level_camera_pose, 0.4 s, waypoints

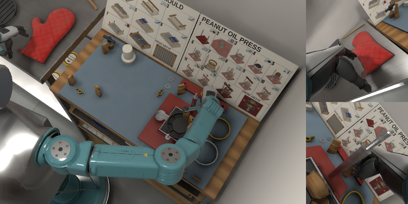R 203 1295 535, 1 100 3, 26 -3 97, 6, tips 15 36 125, 24 57 126, 7 56 126. L -585 1265 787, 0 100 0, -42 0 -91, 96, tips 15 12 123, 21 -106 124, 4 -106 125. Base. Camera 1387, -1 92 38, 100 1 0
R551824384501600503526497597006t500500500i500500500m500500500 L354816447500600500458500409096t500500500i500500500m500500500 B500500500

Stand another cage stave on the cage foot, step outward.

R551823384501600503526497597000t501512496i499496498m499495497
